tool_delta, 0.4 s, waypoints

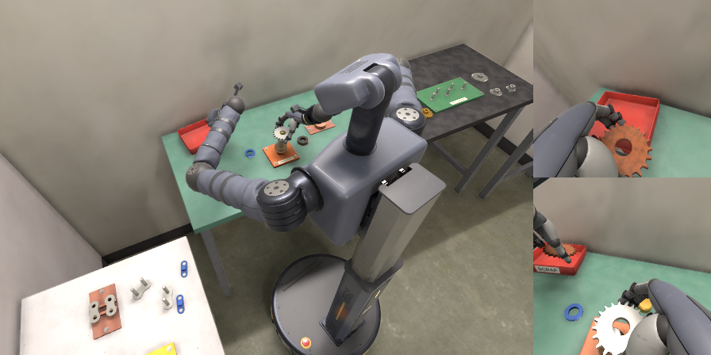R 38 911 966, -49 86 -16, -31 0 95, 69, tips 15 2 124, 23 88 125, 6 82 125, -10 43 56, -22 42 51. L -212 919 1034, 10 94 32, 96 -2 -26, 68, tips 15 -3 124, 24 -90 125, 7 -83 125, -10 -43 56, -22 -42 51. Base. Camera 1031, -2 78 63, 100 3 0

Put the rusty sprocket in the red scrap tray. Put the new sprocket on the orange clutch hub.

R506495508500500500485t500513500i500493500m500493499r500499500l501500500 L502404509504491492485t501487500i500507500m500506499r500500500l501500501 B500500500
